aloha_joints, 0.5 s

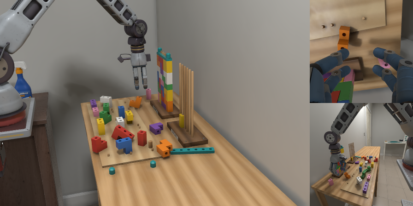R joints -21 39 98 -1 41 -59, 818 205 936, 3 0 -100, 17 99 0, 42, tips 18 -29 147, 18 29 147, -18 29 147, -18 -29 147. Torso joints 453. Camera 498 -1220 1386, 24 91 -35, 96 -27 -4
[-0.360, 0.687, 1.704, -0.024, 0.720, -1.027, 0.34, 0.018, -0.029, 0.147, 0.018, 0.029, 0.147, -0.018, 0.029, 0.147, -0.018, -0.029, 0.147, 0.453]

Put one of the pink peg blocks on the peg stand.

[-0.431, 0.791, 1.489, 0.004, 0.857, -0.951, 0.34, 0.018, -0.030, 0.147, 0.018, 0.030, 0.147, -0.018, 0.029, 0.147, -0.018, -0.029, 0.147, 0.453]
